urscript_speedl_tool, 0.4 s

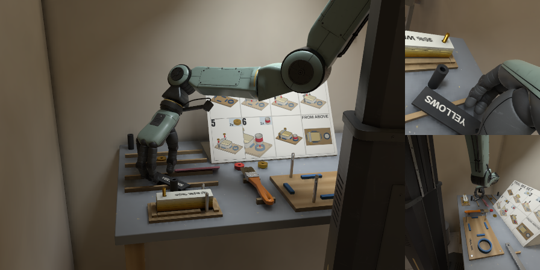R -108 438 938, 3 100 -1, -64 1 -77, 44, tips 19 24 149, 31 88 150, 8 88 150, -13 48 79. Base. Camera 472, 0 33 94, 100 -1 0

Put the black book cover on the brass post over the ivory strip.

speedl(in_tool([-0.002, 0.000, 0.003, 0.00, 0.00, 0.00]), a=5)
rq_move(174)
set_thumb([0.000, 0.012, 0.000])
set_index([0.000, -0.013, 0.000])
set_middle([0.000, -0.011, 0.000])
set_ring([0.000, 0.000, 0.000])
set_base([0.000, 0.000, 0.000])
